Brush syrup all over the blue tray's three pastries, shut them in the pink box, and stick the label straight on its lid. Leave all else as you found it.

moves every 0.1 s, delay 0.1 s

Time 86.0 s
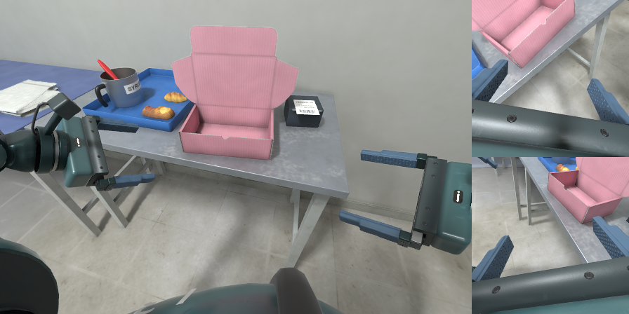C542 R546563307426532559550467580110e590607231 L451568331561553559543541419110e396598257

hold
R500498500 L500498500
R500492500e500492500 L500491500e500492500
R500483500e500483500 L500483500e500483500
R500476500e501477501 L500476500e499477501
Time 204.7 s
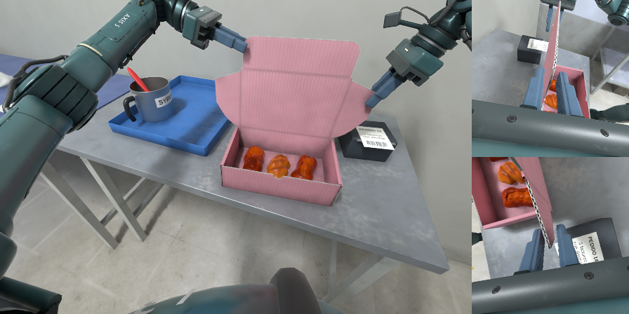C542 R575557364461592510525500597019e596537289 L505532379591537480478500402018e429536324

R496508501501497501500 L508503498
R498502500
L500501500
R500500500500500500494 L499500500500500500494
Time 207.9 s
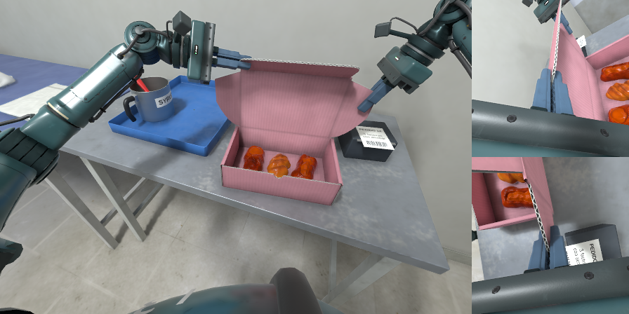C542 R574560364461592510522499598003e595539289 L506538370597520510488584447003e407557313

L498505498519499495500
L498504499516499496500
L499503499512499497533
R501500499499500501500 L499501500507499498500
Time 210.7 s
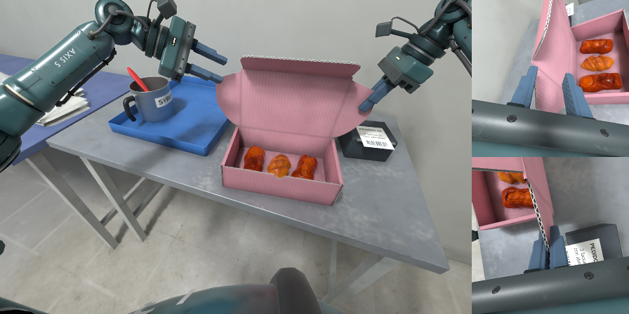C542 R574559364460591509522500598003e595539289 L490543372585550515479560423036e399548310

L493503511488493513500
L494504511488492513500
L495505511487492514500
L495505510487492514500
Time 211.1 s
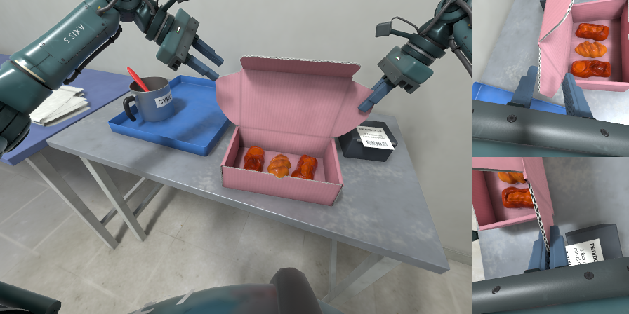C542 R574559364460591509522500598003e595539290 L487545377571570513479538410036e407538316

L496505510488493513500
L496506510488493513500
L497507509488492513500
L498507509488492513500
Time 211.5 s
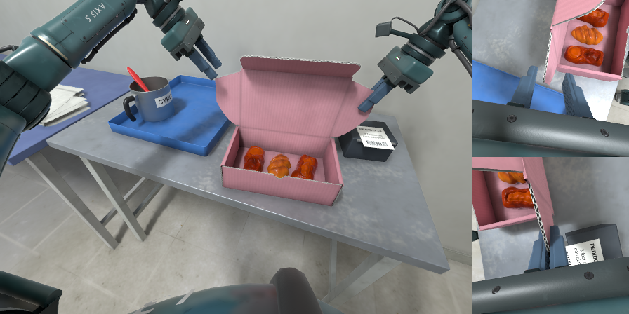C542 R574560364460591509522500598003e595539289 L485546381557582507483520404036e414533319

L498506508488493513500
L498504507490494511500
L498503505493495508500
hold
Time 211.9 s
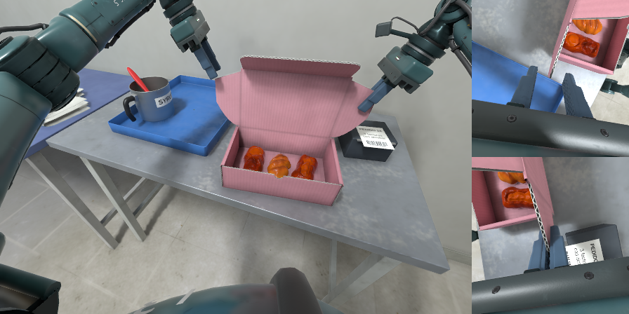C542 R574560364460591509522500598003e595539289 L484548384542591498491502400036e427526323

L499501501499499501500
hold
hold
L504507499500503500494
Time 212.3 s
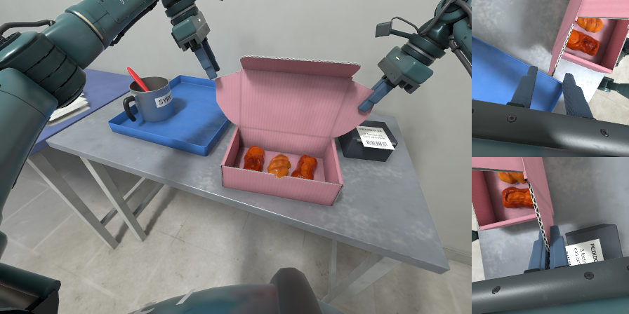C542 R574560364460591509522500598003e595539289 L484549384540591497493500400036e430525323

L507514498500505500500
L510522498500507500500
L510525497500508500494
L509523497500507500500
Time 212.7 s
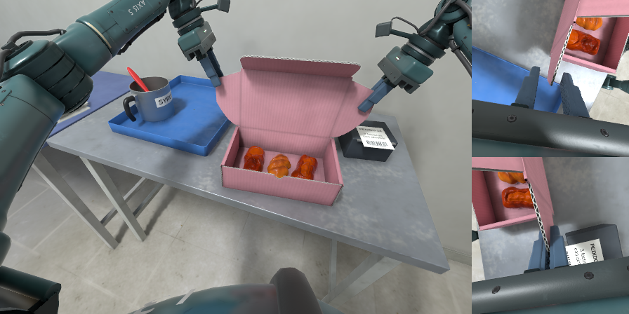C542 R574560364460591509522500598003e595539289 L487557383540591493483500401024e431529324

L507518498500505500494
L504510499500503500500
hold
hold
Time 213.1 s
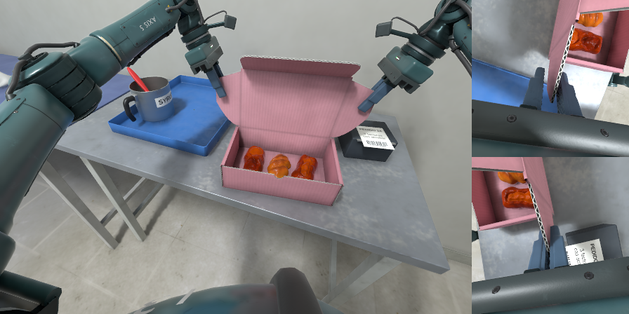C542 R574560364460591509522500598003e595539289 L489562383539591491478500402018e432531325

L500500500500500500494
hold
L500500500500500500496
hold
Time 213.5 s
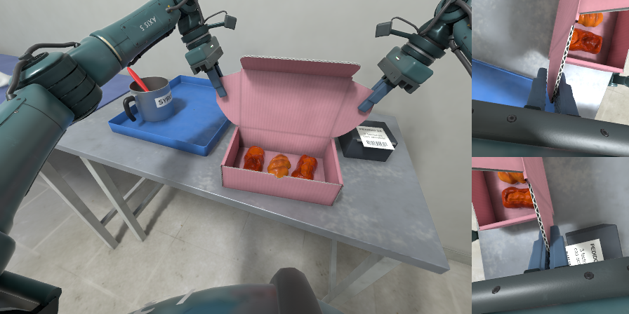C542 R574560364460591509522500598003e595539289 L489562383539591491478500402007e432531325

L500500500500500500497
hold
hold
hold
